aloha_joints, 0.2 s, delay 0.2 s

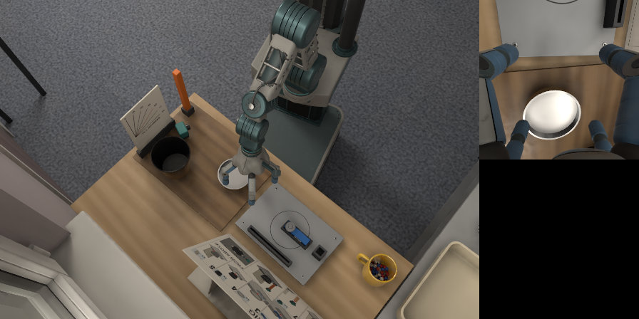R joints -37 44 8 133 -5 28 56, 525 83 100, 21 5 -98, 49 -87 6, 134, tips 0 -77 157, 76 0 158, 0 77 158, -77 0 158. Torso joints 587. Base. Camera 967 345 1405, -34 -23 -91, -46 89 -5
[-0.641, 0.770, 0.133, 2.322, -0.086, 0.482, 0.970, 0.84, 0.000, -0.077, 0.157, 0.076, 0.000, 0.158, 0.000, 0.077, 0.158, -0.077, 0.000, 0.158, 0.587, 0.000, 0.000, 0.000]

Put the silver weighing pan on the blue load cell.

[-0.512, 0.734, 0.260, 2.224, -0.009, 0.648, 0.833, 0.84, 0.000, -0.077, 0.157, 0.077, 0.000, 0.158, 0.000, 0.077, 0.157, -0.077, 0.000, 0.157, 0.587, 0.000, 0.000, 0.000]
